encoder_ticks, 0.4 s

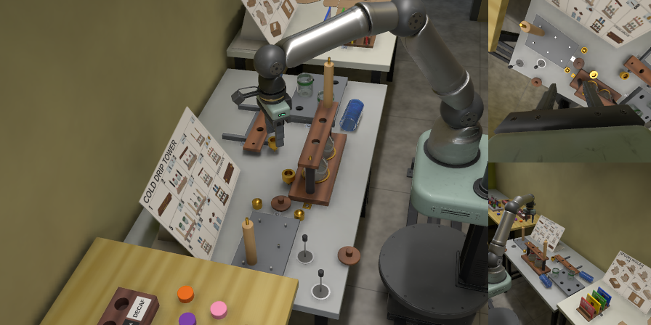R joints -23 27 18 73 -8 82 2, 502 322 328, 0 0 -100, 62 -78 0, 51. Torso joints 417. Camera 178 1348 1217, 28 -69 -67, -95 -30 -8
1786,2359,2256,2873,1953,2978,2074,51,417

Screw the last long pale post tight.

1697,2515,2286,2678,1895,3022,1972,51,417
